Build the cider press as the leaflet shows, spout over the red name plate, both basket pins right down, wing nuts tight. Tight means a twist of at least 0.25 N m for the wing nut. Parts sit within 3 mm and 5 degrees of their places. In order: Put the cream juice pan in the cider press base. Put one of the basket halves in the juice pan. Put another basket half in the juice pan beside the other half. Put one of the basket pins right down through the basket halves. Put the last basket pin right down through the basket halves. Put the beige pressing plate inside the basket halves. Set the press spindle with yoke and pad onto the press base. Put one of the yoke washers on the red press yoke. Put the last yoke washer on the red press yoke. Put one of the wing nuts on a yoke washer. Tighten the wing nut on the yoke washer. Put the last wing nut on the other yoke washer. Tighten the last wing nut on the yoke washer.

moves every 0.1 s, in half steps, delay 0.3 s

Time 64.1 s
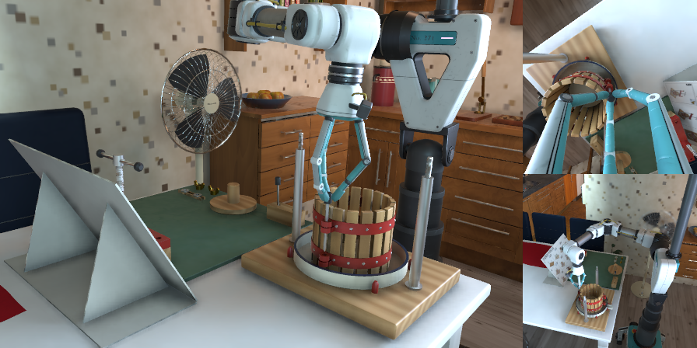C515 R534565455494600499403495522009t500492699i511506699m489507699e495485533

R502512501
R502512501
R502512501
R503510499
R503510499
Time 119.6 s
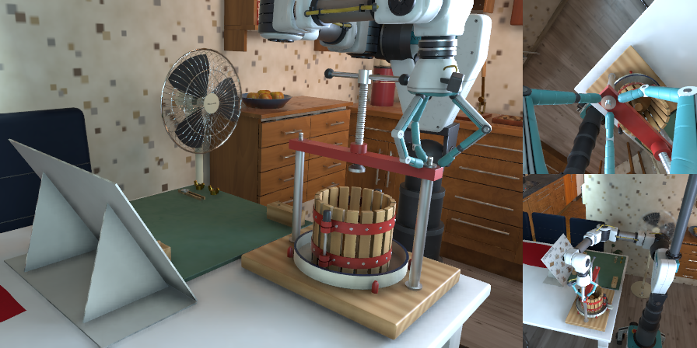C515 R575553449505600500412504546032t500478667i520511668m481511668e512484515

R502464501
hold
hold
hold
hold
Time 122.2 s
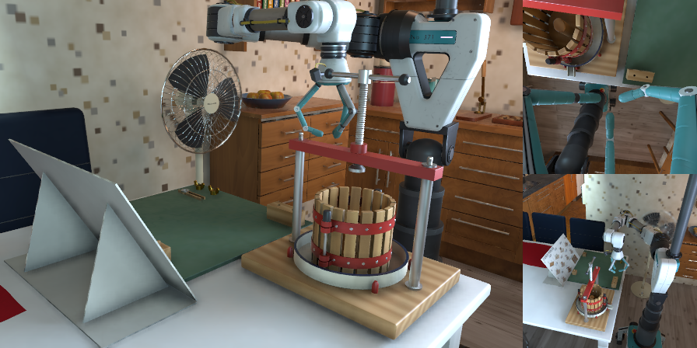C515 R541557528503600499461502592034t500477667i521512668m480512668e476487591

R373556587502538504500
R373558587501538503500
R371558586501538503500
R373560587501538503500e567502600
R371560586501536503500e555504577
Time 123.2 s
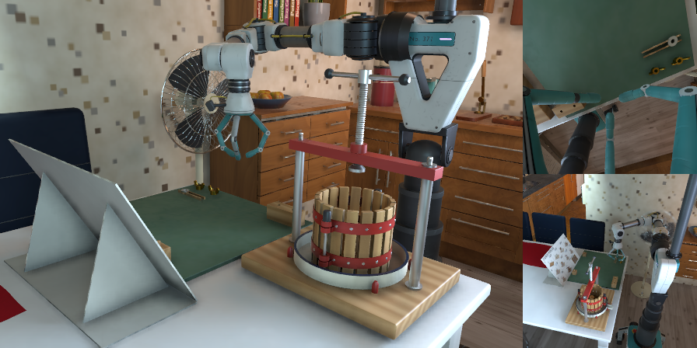C515 R484582567502600500515500599034t500477667i521512668m480512668e499493653

R377560584502536505500e494502494
R391570574502532505500e487506483
R411578560500526504500e480508475
R443576539501518503500e477510471
R469562522
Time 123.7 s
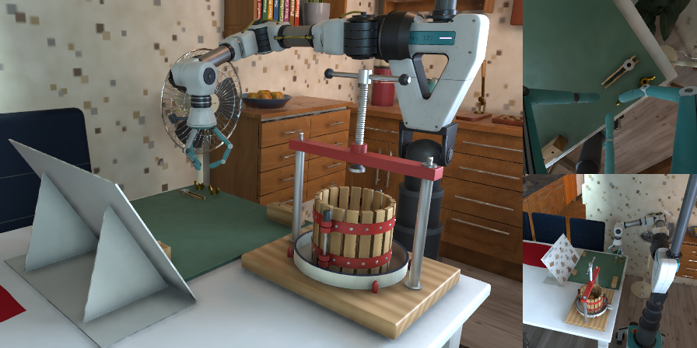C515 R456596586502600500542499591035t500476668i521512668m479512668e502493656

R492538507
hold
hold
hold
hold
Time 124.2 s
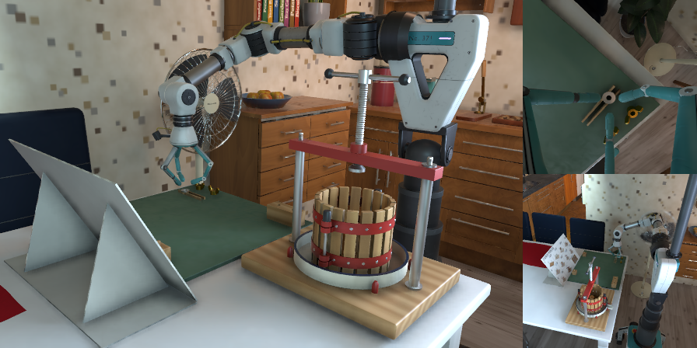C515 R443611594501600500554499584035t500476668i521512668m479512668e497495651

hold
hold
hold
R504496498
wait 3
R504506500
R504518500
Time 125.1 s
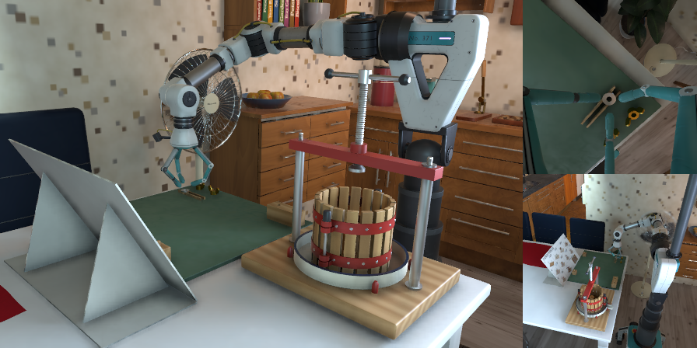C515 R443611594500600500554500584035t500476668i521512668m479512668e497495651

R506524501
R504522500499500502500
R503514499
hold
hold
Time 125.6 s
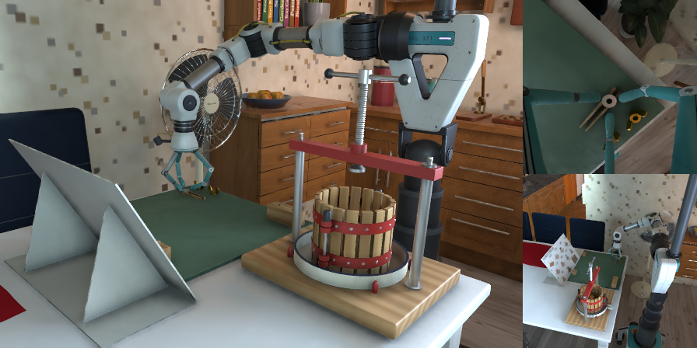C515 R444615594500600500554500584035t500476668i521512668m479512668e497495650

Rt500503500i498498500m503499500
Rt500505500i496497500m505498500
Rt500505500m505497500
Rt500505500i496498500m504497500
Rt500505500i496498500m500499499
Rt500505500i496498500
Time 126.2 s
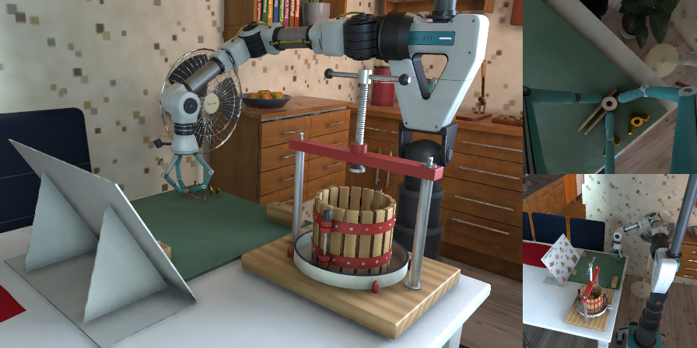C515 R444616594500600500554500584031t500478667i519511667m481511668e496495649

Rt500505500i496498500m499500499
Rt500501499i499499500m504497499
Rt500503497i496497497m507495497
hold
R503496499m505496497
R503488499
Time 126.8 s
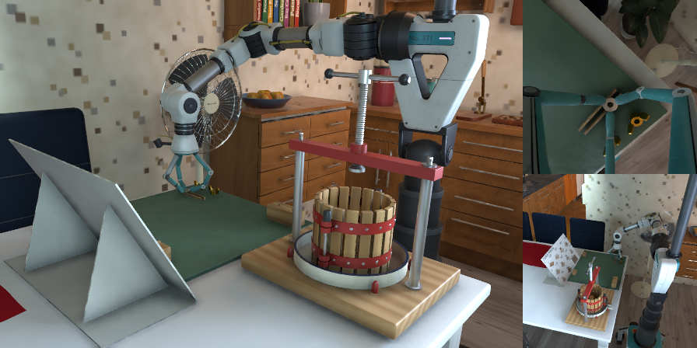C515 R444616594500600500554500584021t500486668i514509668m483511668e496495650

R504478500t500501500i497499499
R504470500i498499499m502499499
R502470501t500501500
R502478501
hold
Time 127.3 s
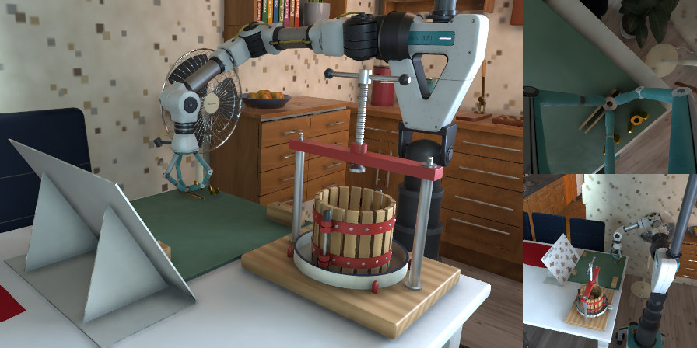C515 R444615594500600500554500584018t500486666i514507666m485509667e497495650

hold
hold
hold
R511474493
R519450483
R534414469
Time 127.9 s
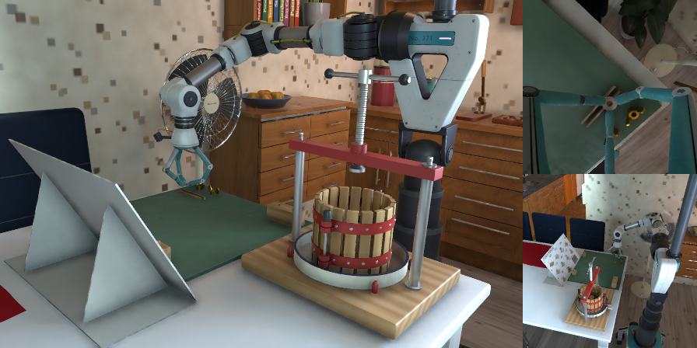C515 R444611594500600500554500584018t500486666i514507667m485508667e498495651

R548392456500498500500t500502499
R565382438e514498520
R576382423500496500500e506500510
R587394407t500502498m502498499e493502492
R592406398i497498499m503498499e479500477
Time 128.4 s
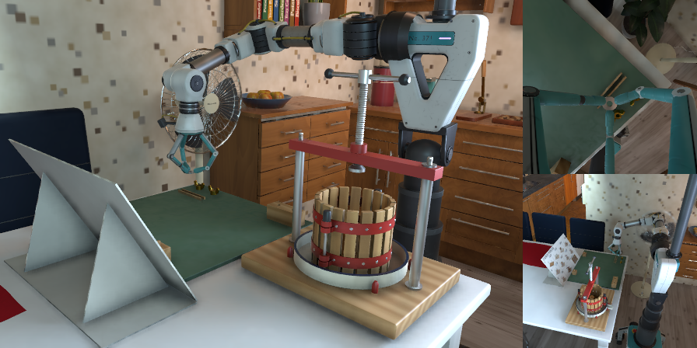C515 R449597588499600500553501585018t500486666i514507667m485509667e501493655

R598418392498498499500t500503498
R600422389498496499500t500502499i498499499
R602424388i499499499m502499499
R602424388
R602424388500498500500i498499499
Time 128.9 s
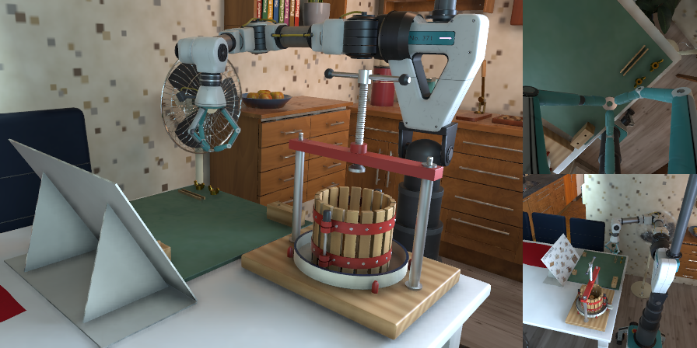C515 R468576567498600499552502586018t500486666i514507667m485509667e499493653

R601424390500496500500
R601426390e445480386
R602428388e449472375
R602432385498498499500e457468361
R602438381498496499500e465468351
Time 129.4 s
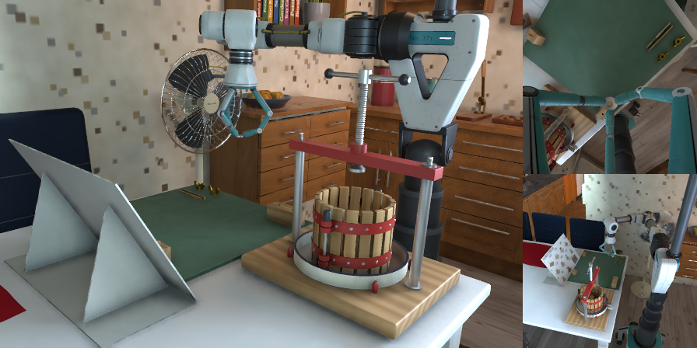C515 R489560543498600499550502587018t500486666i514508667m485509667e487492635

R599452374e476472344
R595466372e487474336
R588480377500498500500e499478348
R576492389
R555504419497498501500
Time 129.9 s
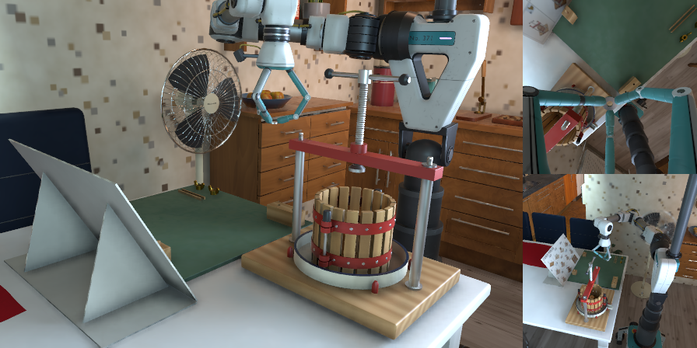C515 R510547517498600498548502588018t500486666i514508667m485509667e477485602

R536512449
R518510476
hold
hold
hold
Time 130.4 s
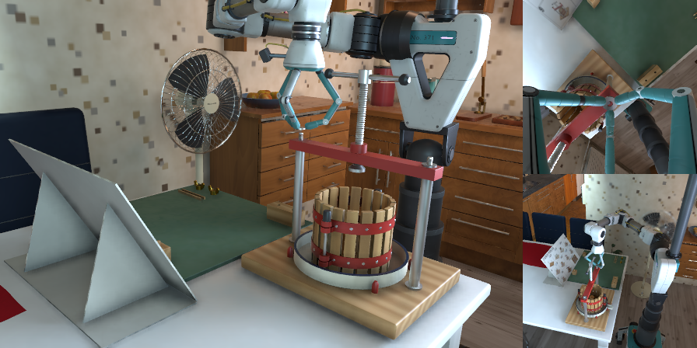C515 R522547497497600498547503588018t500486666i514508667m485509667e478482574

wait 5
R503498502
hold
hold
hold
R503504502502498501500
R505510503503498502500
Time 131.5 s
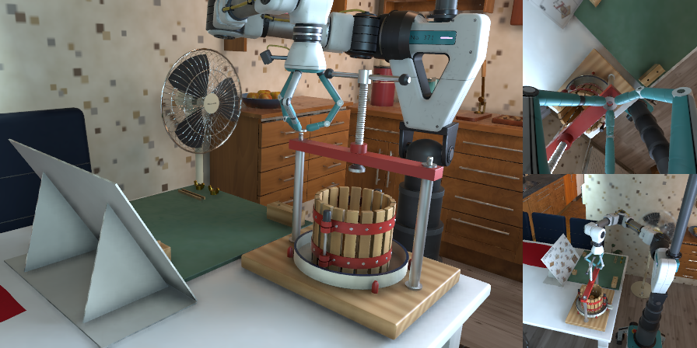C515 R523548497498600497547503588018t500486666i514508667m485509667e478482573

R505516503
R506516501
R503518502
R503516502t500501500i499499500m501499500
R503510502
Rt500499500i501500500m500501500
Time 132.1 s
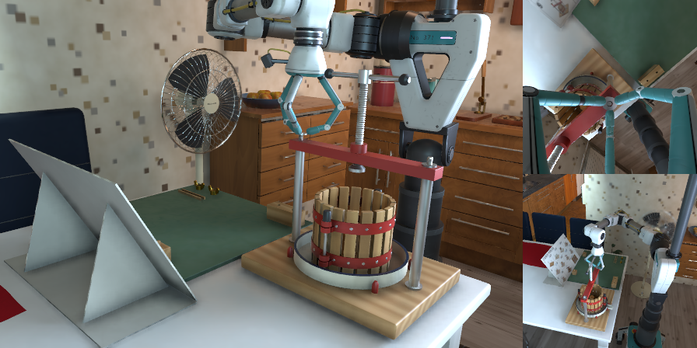C515 R523550497497600499546502589018t500486666i514507667m485509667e478483572

Ri501501500m499501500
Rt500498500i502502500m498502500
Rt500495500i504503500m496502500
Rt500494501i505503500m496502500
Rt500495501
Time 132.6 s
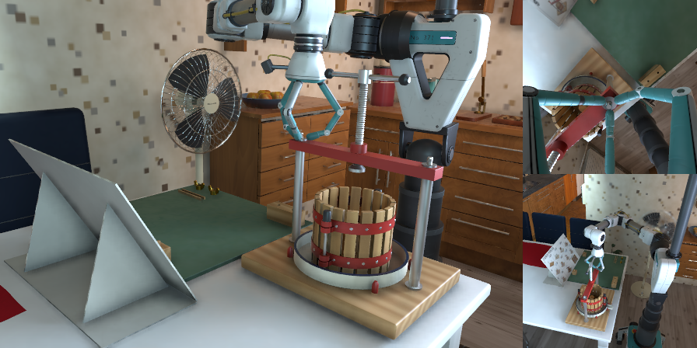C515 R523553497497600499546502589019t500485666i514507667m485509667e478484572

Rt500497501
hold
R503496499
R503478499
R503460499
R504448500
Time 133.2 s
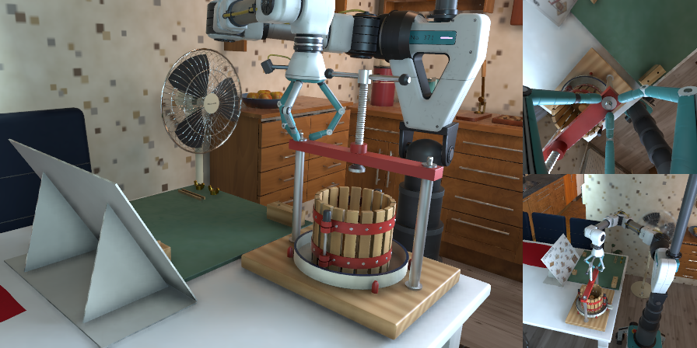C515 R523553497497600499546502589032t500478667i519511667m480511667e478484572

R504448500
R503464502
hold
hold
hold
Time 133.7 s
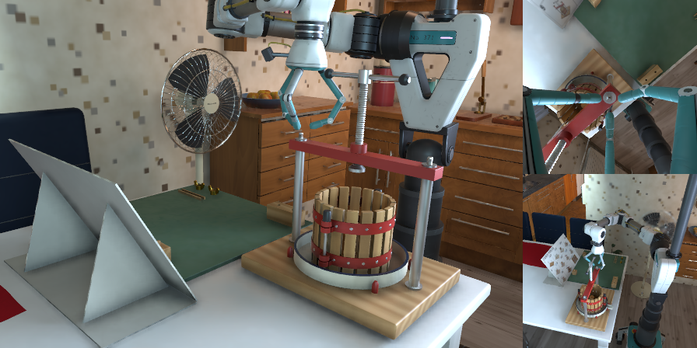C515 R523546497497600499546502589032t500478667i519511667m480511667e478481572

hold
Rt500496504i503502504m497501504
Rt500481519i515509519m485509519
Rt500454531i538522531m462522531
Rt500440526i548528527m453528527
Rt500450512i541524513m459523513
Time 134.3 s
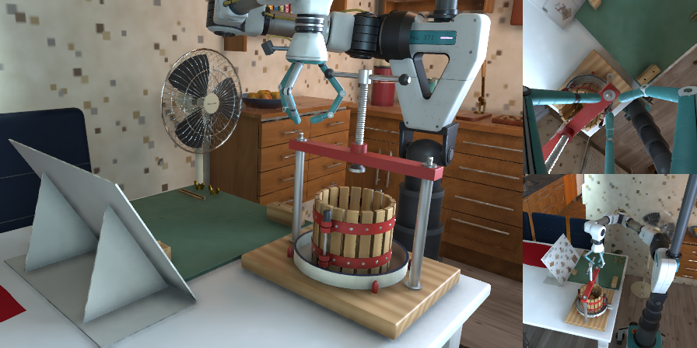C515 R523543497497600499546502589036t500475670i521512669m479512670e478481572

Ri527516502m473516502
Rt500490499
hold
hold
R491494520t500502500i499499500m501499500
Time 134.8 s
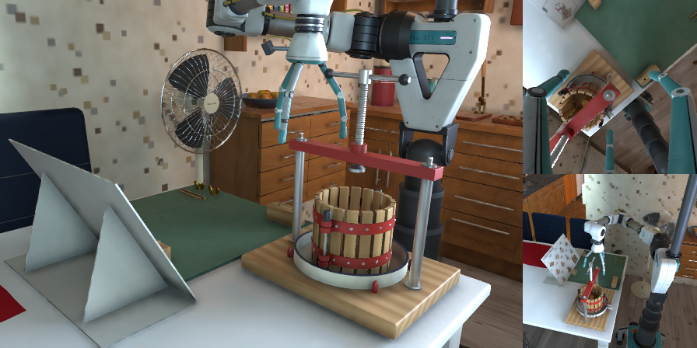C515 R523543497497600499546502589174t500406700i581547700m419546700e478481572

R475494544500498500500t500506502i493496502m507496502
R456500578500488500500t500503501i498499500m502499500
R441514604501474498500t500506500i495497499m505497499e487520637
R431534617503456499500t500509499i493496499m507496499e496528658
R429550621503442499500t500510499i491495499m508495499
R429562621502432501500t500511500i490494500m509494500
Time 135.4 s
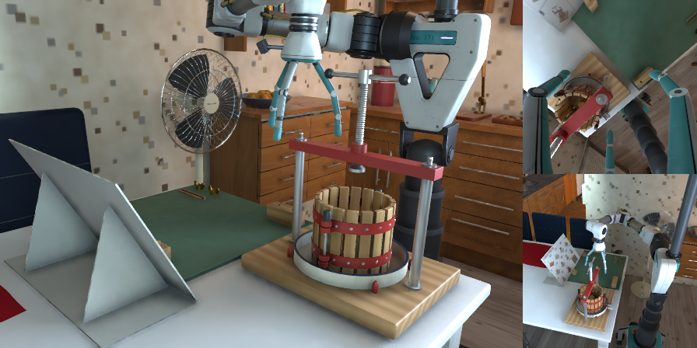C515 R519543503497600499544502590170t500408701i579546701m421546701e477481580

R430566619502428501500t500511500i490494500m509494500
R432566620503426502500t500512500i490494500m510494500
R432566620504426500500t500511500i490494500m510495500
R430566619504424500500t500511500i490494500m510495500
R429568621503424499500t500511500i490494500m510495500
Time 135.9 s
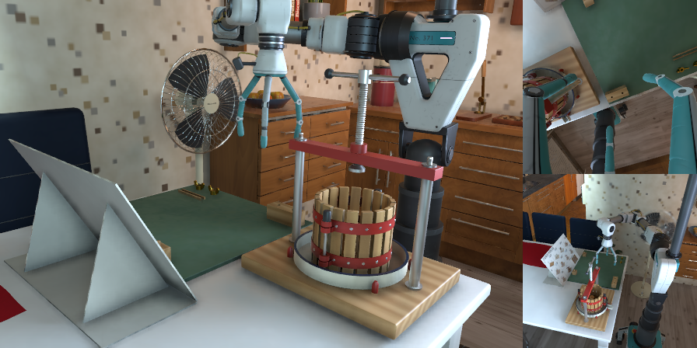C515 R504554529498600498504502600141t500424700i566538700m433538700e479489614

R431568622502424501500t500511500i490494500m510494500
R431568622500426500500t500511500i490494500m510494500
R430566619500426500500t500512500i490494500m510494500e576502598
R429566621502426501500t500512500i490494500m510494500e572502584
R429566621502424501500t500512500i490494500m510494500e566502570
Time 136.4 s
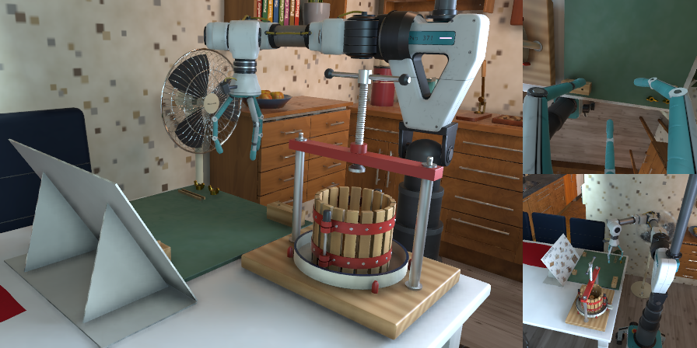C515 R488569556499600500450500587105t500442700i551529700m448530700e492493644

R433568618502426501500t500512500i489494500m510494500
R440580606500434500500t500512500i489494500m511494500
R450588589500444500500t500512500i489494500m511494500
R467582559502462501500t500512500i489494500m511494500
R484568532t500506500i495497500m505497500
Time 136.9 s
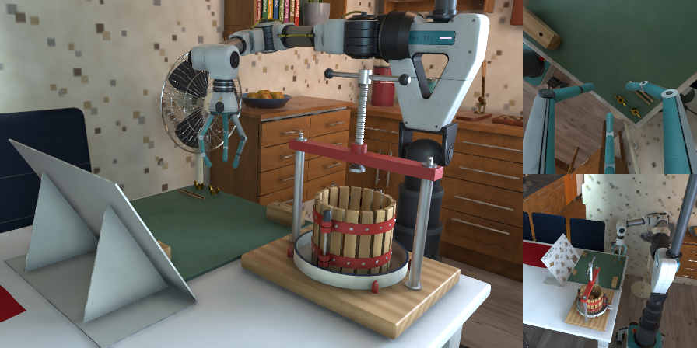C515 R473584582500600500412500547068t500461700i535520700m464521700e507492662

R496540511501492503500t500504500i496498500m505497500
Rt500503499i496498499m504498499
Rt500508498i491495498m509495498
R503498499t500501500i498499500m502499500
R503498499t500498501i502501501m499500501
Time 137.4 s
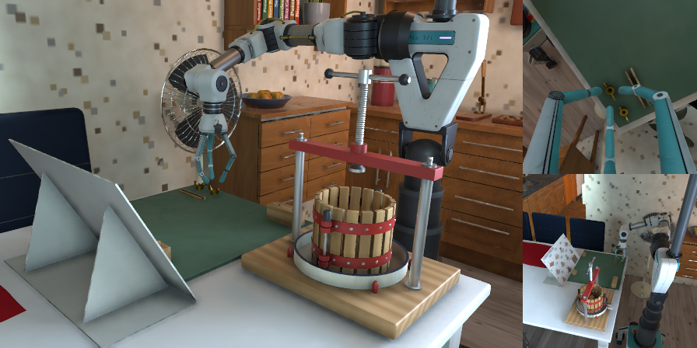C515 R466601594500600500403500523039t500475700i522513700m477514700e509492663

hold
Rt500498500
hold
hold
hold
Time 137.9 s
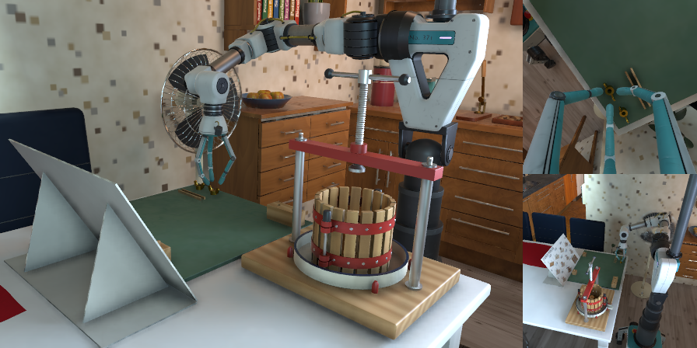C515 R465601594500600500402500522033t500477700i520511700m480511700e509492663

hold
hold
R503496499
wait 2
R504514498
R504532498499500497500e489510491
R504544498
R501542498
R503526499
hold
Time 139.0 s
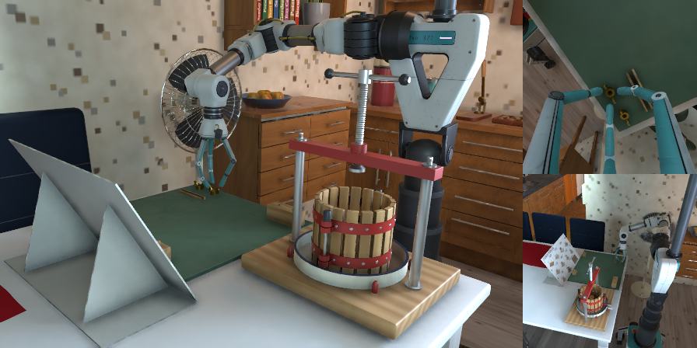C515 R466605594501600500403501522034t500477699i520512700m480511700e508492662

hold
R503498499t500502500i497498500m503498500
Rt500505500i495497500m505497500
hold
Rt500505500i495497500m505497500
Rt500505500i495497500m505497500
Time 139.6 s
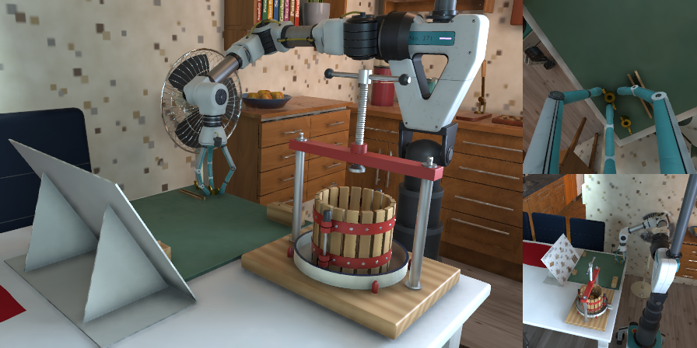C515 R466609594501600500403501522033t500477699i520511700m480511700e506493660

Rt500505500i495497500m505497500
Rt500505500i499500500m501500500
Rt500502499i496498498m504498498
Rt500506497i491495496m509495496
Rt500509496i485491494m515491494
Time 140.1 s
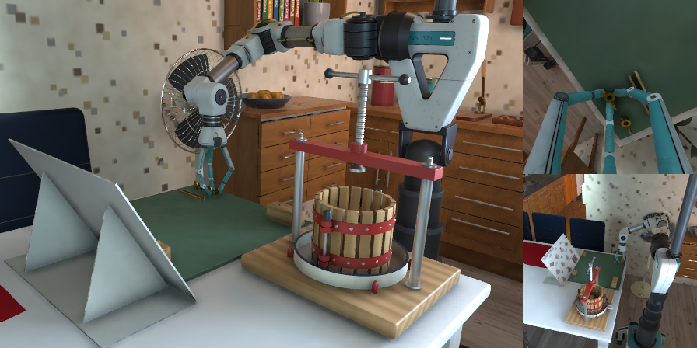C515 R465609594501600500403501522018t500484700i513508700m487507700e506493660

R503496499t500511496i485491494m516491494
R503486499t500508497i487492495m513493495
R503476499t500507498i490493496m510495496
R504470500
R503470502
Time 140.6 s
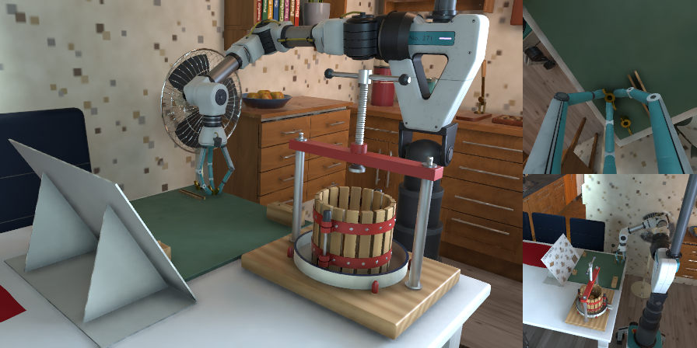C515 R465610594501600500403501522015t500486699i512507699m488506699e506493660

R502478501i489494496
hold
R503494499
hold
hold
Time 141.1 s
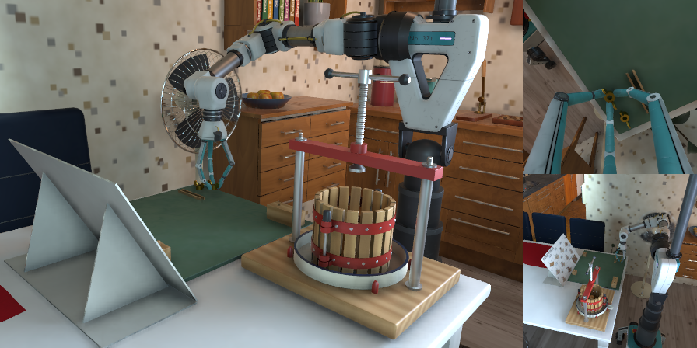C515 R465605594501600500403501522016t500485699i513507699m488507699e508492662

R510476494502506501500
R519450483502512501500
R533414466499524502500
R545388452499532502500e513504510
R557376431500540500500
R563374414502542501500
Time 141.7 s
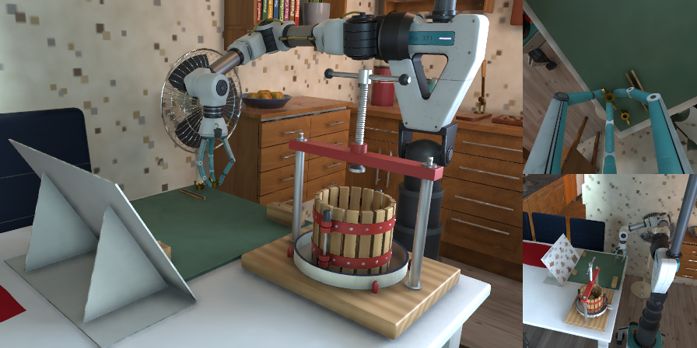C515 R466601593501600500403501525016t500485699i512507699m488507699e508492662

R569386394503544499500t500509498i487492495m512493496
R570396384503544499500t500510497i486491494m513492495
R573406376501544498500i485491494m514492495
R574410374500544500500
R576412370500544500500
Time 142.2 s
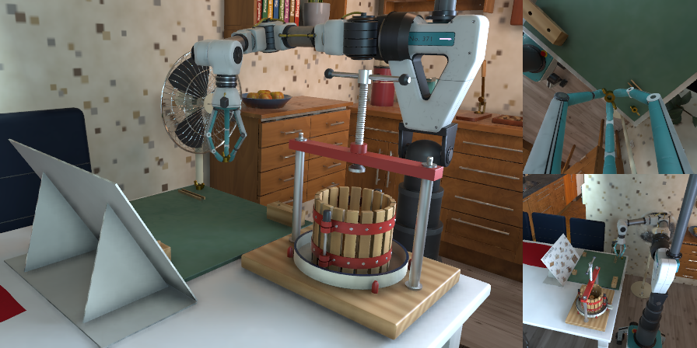C515 R477577578499600500414499551016t500485699i512507699m488507699e506492661

R576412370500544500500e420486370
R576412370502542501500e426474359
R575412372501542503500
R576418370501544503500
R578426367499544502500
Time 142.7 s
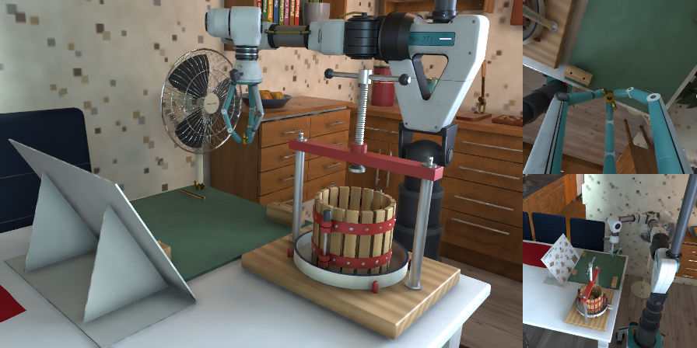C515 R493558550500600501435499576015t500485699i512507699m488506699e488492637

R582440363500544500500
R587456363500544500500e492462335
R585474369499542502500
R578488383499536502500
R560500414497526501500
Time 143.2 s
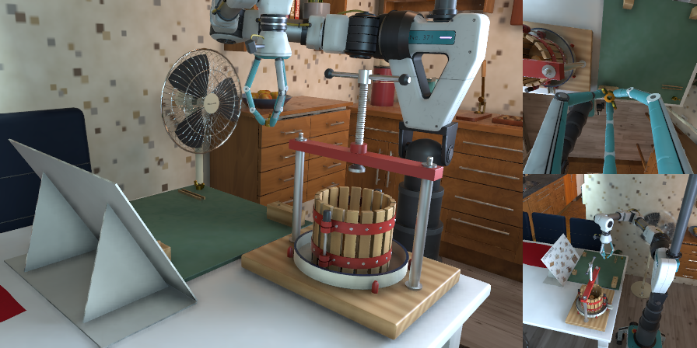C515 R508541521499600502462498593015t500485699i512507699m488506699e477484600

R539508444497518501500
R519508474
hold
hold
hold
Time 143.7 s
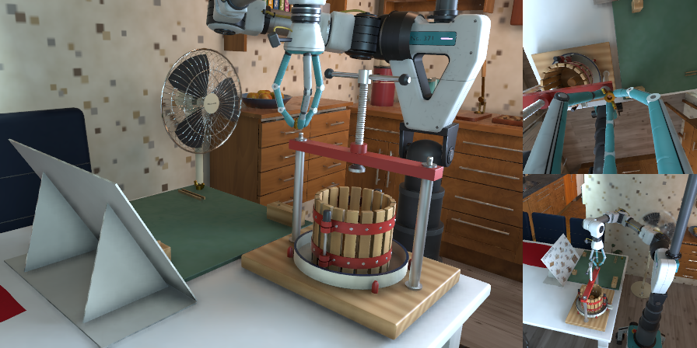C515 R522539498499600503486497599015t500485699i512507699m488506699e479479572

hold
hold
hold
Rt500511497i486490495m513491495
hold
R504498500
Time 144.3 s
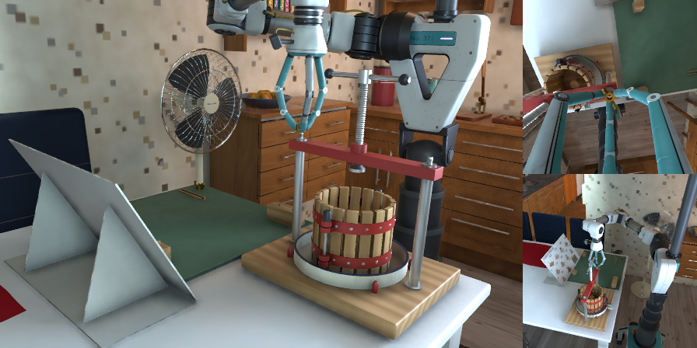C515 R523540497499600502487498599015t500485699i512507699m488506699e479480570

hold
Rt500507498i490493496m509495497
R503498502
hold
Rt500508497
hold
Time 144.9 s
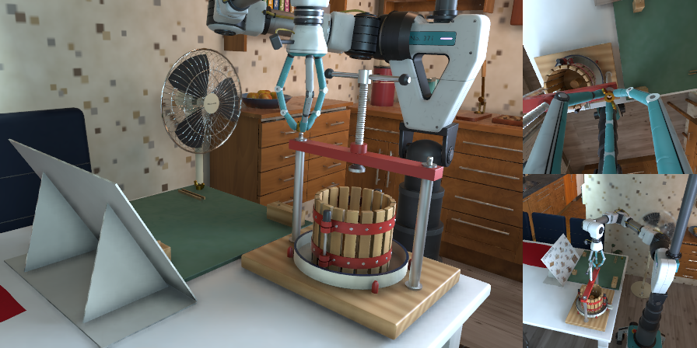C515 R523540497499600502487498599015t500485699i512507700m488506699e479480570

R503502502
R504506505497500501500
R504510505
R505510503
R504510500
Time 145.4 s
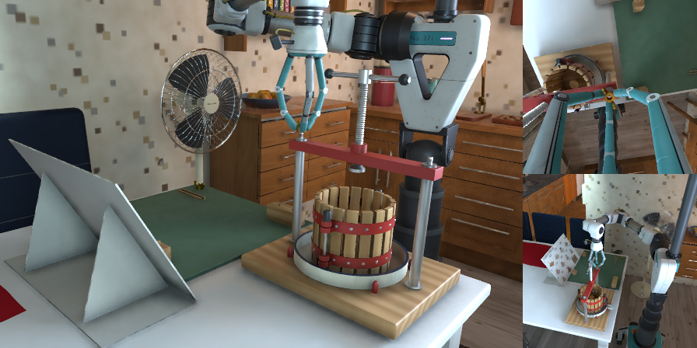C515 R523540497499600502487498599016t500485699i512507700m488506700e479480570

R503512499i489493496m510494496
R503496499t500509498i487492495m511493496
R503488502t500511497
hold
hold
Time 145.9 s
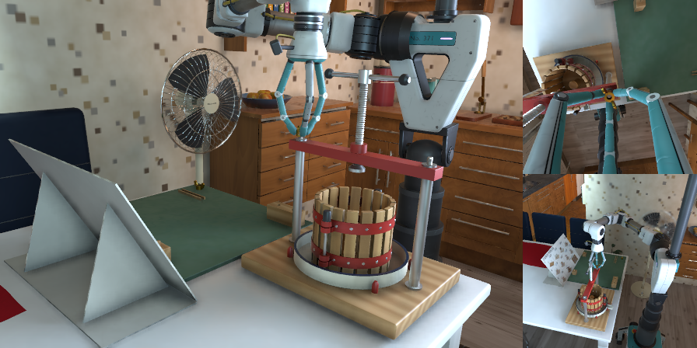C515 R523543497498600501487499599015t500485699i513506700m489506699e478481571

hold
hold
Rt500508498i490494496m508495497
R504502500
R504504500
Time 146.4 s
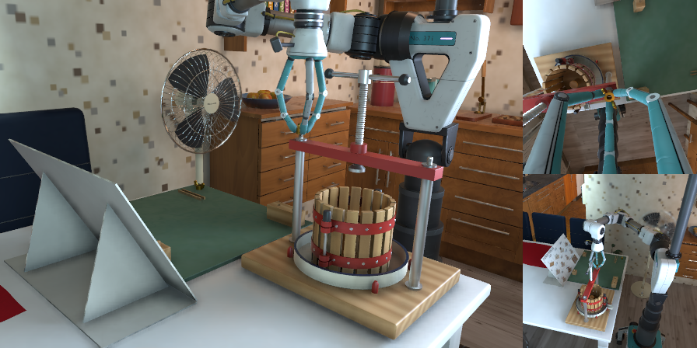C515 R523541498498600500487499599015t500485699i512506700m489506700e478481572

R504508500
hold
R503504502
Rt501509497i489493496m508494497
Rt501511497i488492495m510493496
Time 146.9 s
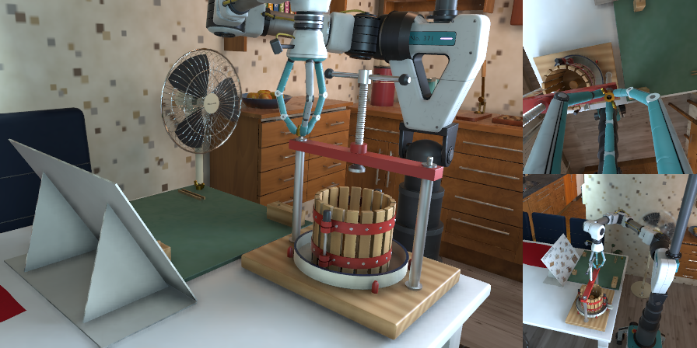C515 R523542498498600501487499599016t500484699i512506700m489506700e478481571

R503498499t501512496i486491494m512492495
hold
hold
R503498502
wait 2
R504498500500534500500
R504498500500572500500
R504498500500606500500
R503498499502620501500
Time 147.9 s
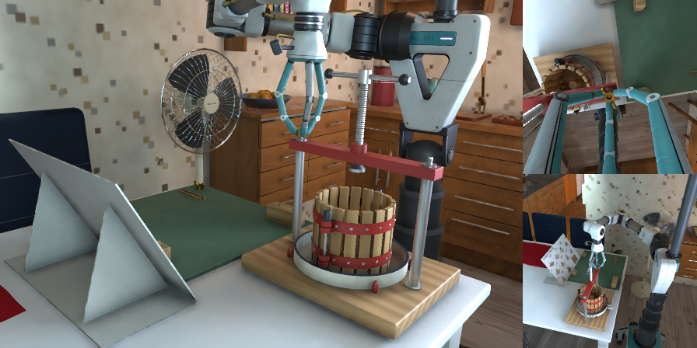C515 R523542498498600501488499599015t500485699i512506699m489506699e478481572

R503498499502622501500e501492503
R503498499500612500500t500509497i490493496m508494497
R504498500500578500500t500503499i497498499m503498499
Rt500499500i500501500m499500500
Rt500499500i501501500m499500500
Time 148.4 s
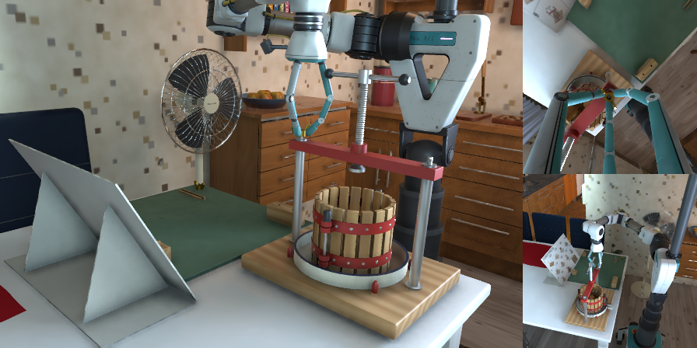C515 R523542497499600502562499579015t500485699i512506699m489506699e478480571

Rt500498500i501501500m498501500
Rt500498500i502501500m498501500
Rt500497500i503502500m497502500
R502498501t500497500
Rt500497500
hold
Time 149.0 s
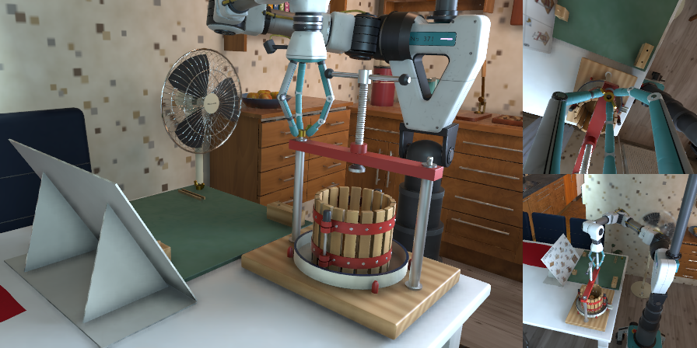C515 R524542497500600502579499561021t500481699i515507700m486507700e479480571

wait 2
R509490505497488501500t500493500i505504500m493504500
R513484510496476500500t500495500i503502500m495503500
R513482514496456500500t500492500i507505500m492505500
R506484517498444499500t500498500i503502500m497502500
R491490525500432500500t500494500i507504500m493504500
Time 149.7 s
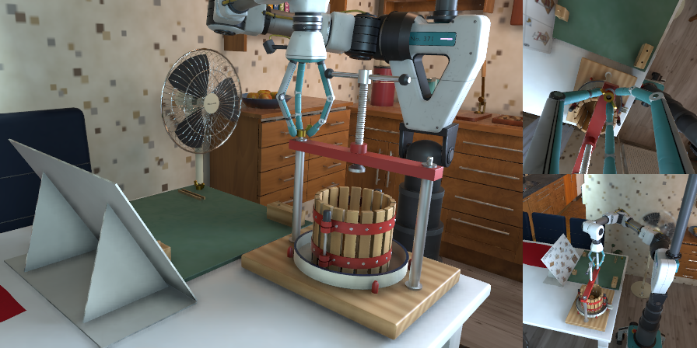C515 R524542497500600502579499562029t500477699i518509700m484509700e479480571

R477494533500432500500t500493500i507505500m492505500
R478498547500450500500t500495500e490508563
R491498557500470500500t500498500
R519498556500486500500
R543498542500490500500t500503500
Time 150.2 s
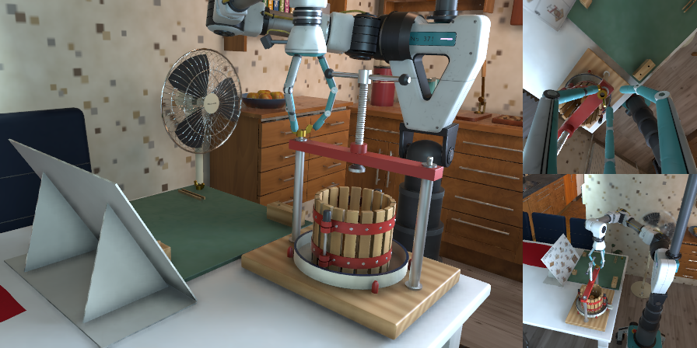C515 R523540502500600500547500588051t500466699i527515700m473515700e478480576

R559498513502492501500t500505500
R562498484502492501500
R543498456502492501500t500505500
R520500440501492498500
R485500441500492500500t500500499
